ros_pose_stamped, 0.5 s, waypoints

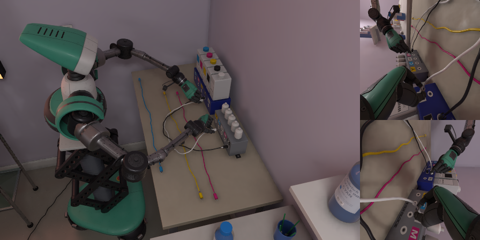R 632 -168 88, 74 -1 -68, 1 100 -1, 2, tips 15 34 124, 16 58 126, 7 45 63, -10 43 56, -22 42 51. L 633 65 92, 72 0 -70, 1 100 1, 2, tips 15 -34 124, 16 -58 126, 7 -45 63, -10 -43 56, -22 -42 51. Base. Camera 237 -1101 1138, 17 69 -70, 97 -24 -1
right_pose: {position: {x: 0.6319, y: -0.1684, z: 0.0877}, orientation: {x: 0.003, y: 0.916, z: -0.004, w: 0.402}}
right_gripper: {position: 0.0024}
right_thumb: {thumb_x: 0.0151, thumb_y: 0.0338, thumb_z: 0.1242}
right_index: {index_x: 0.0165, index_y: 0.0578, index_z: 0.1256}
right_middle: {middle_x: 0.0069, middle_y: 0.0445, middle_z: 0.0632}
right_ring: {ring_x: -0.0097, ring_y: 0.0428, ring_z: 0.0558}
right_little: {little_x: -0.0219, little_y: 0.0418, little_z: 0.0509}
left_pose: {position: {x: 0.6329, y: 0.0651, z: 0.0925}, orientation: {x: 0.007, y: 0.922, z: 0.002, w: 0.388}}
left_gripper: {position: 0.0023}
left_thumb: {thumb_x: 0.0153, thumb_y: -0.0342, thumb_z: 0.1242}
left_index: {index_x: 0.0156, index_y: -0.0583, index_z: 0.1262}
left_middle: {middle_x: 0.0068, middle_y: -0.0448, middle_z: 0.0626}
left_ring: {ring_x: -0.0105, ring_y: -0.0426, ring_z: 0.0560}
left_little: {little_x: -0.0220, little_y: -0.0418, little_z: 0.0510}
base: {forward: 0.0000, left: 0.0000, turn_left: 0.000}

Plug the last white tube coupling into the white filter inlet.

right_pose: {position: {x: 0.6313, y: -0.1675, z: 0.0877}, orientation: {x: 0.003, y: 0.914, z: -0.005, w: 0.405}}
right_gripper: {position: 0.0000}
right_thumb: {thumb_x: 0.0161, thumb_y: 0.0408, thumb_z: 0.1222}
right_index: {index_x: 0.0165, index_y: 0.0508, index_z: 0.1236}
right_middle: {middle_x: 0.0069, middle_y: 0.0453, middle_z: 0.0635}
right_ring: {ring_x: -0.0107, ring_y: 0.0425, ring_z: 0.0560}
right_little: {little_x: -0.0215, little_y: 0.0417, little_z: 0.0512}
left_pose: {position: {x: 0.6327, y: 0.0648, z: 0.0927}, orientation: {x: 0.006, y: 0.921, z: 0.002, w: 0.389}}
left_gripper: {position: 0.0000}
left_thumb: {thumb_x: 0.0163, thumb_y: -0.0422, thumb_z: 0.1222}
left_index: {index_x: 0.0171, index_y: -0.0478, index_z: 0.1227}
left_middle: {middle_x: 0.0068, middle_y: -0.0448, middle_z: 0.0631}
left_ring: {ring_x: -0.0107, ring_y: -0.0428, ring_z: 0.0558}
left_little: {little_x: -0.0213, little_y: -0.0410, little_z: 0.0517}
base: {forward: -0.0002, left: 0.0000, turn_left: 0.000}
